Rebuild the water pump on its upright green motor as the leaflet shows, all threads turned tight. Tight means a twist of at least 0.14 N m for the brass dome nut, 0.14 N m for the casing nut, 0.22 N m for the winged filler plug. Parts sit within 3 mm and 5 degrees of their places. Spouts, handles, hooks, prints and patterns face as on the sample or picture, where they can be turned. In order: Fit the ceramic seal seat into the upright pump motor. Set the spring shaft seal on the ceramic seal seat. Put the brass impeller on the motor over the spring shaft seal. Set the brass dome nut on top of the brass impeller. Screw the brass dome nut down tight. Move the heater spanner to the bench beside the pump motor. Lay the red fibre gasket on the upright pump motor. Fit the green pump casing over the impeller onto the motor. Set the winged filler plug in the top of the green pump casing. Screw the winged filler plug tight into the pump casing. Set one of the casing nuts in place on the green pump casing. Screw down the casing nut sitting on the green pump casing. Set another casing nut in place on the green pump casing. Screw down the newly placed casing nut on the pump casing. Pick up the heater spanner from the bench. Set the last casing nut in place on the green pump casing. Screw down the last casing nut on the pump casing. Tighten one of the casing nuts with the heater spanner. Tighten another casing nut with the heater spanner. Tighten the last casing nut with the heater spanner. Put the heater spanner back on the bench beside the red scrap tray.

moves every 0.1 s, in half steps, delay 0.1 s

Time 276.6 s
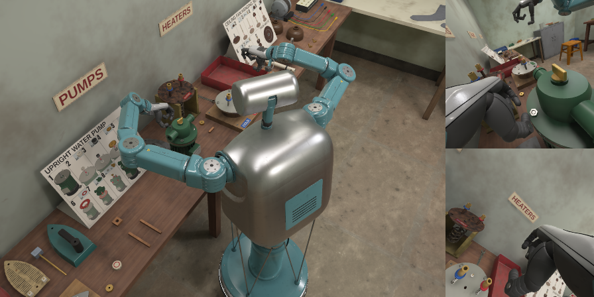C548 R525750610469591529433457561032t516514609i516580609m506543575e624746581 L436790553537592485450506414008t519470608i518438608m507457574e416745471

L472498422t499498499
L512498463
L548502540t500501501
L558502589
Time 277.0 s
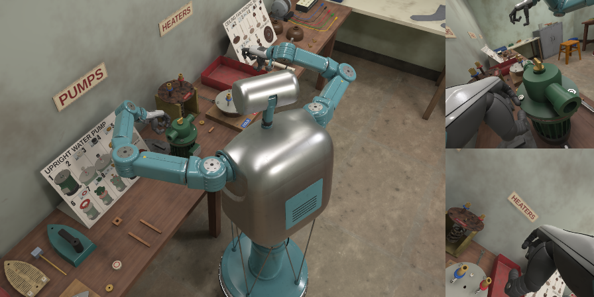C548 R525750610469591529433457561032t516514609i516580609m506543575e624746580 L433791543536592486451506413003t517467606i518440607m507457574e413745460

L536502575e522498577
L503506545
L486508512t499492495
L476502474
